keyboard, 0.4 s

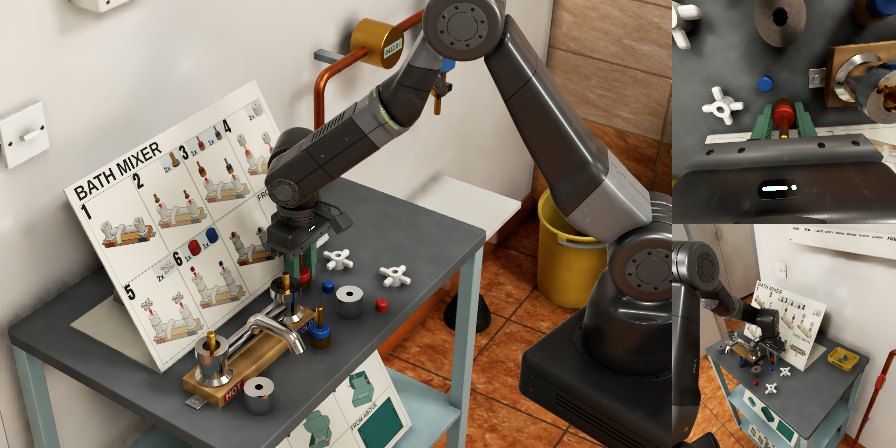R -59 1025 1364, 0 100 0, -58 0 -82, 30. Base. Camera 1046, 0 56 83, 100 0 0

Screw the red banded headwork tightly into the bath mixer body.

> r11 s1 x30
